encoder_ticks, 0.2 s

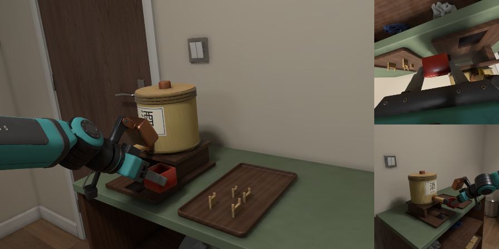R joints 5 -22 132 -41 28 53, 563 -114 81, 67 -37 -64, 48 88 -1, 59. Camera -93 -423 412, 92 29 -27, 28 -96 -9
2104,1800,3547,1580,2372,2648,59

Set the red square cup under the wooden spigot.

2009,1770,3575,1554,2406,2706,49
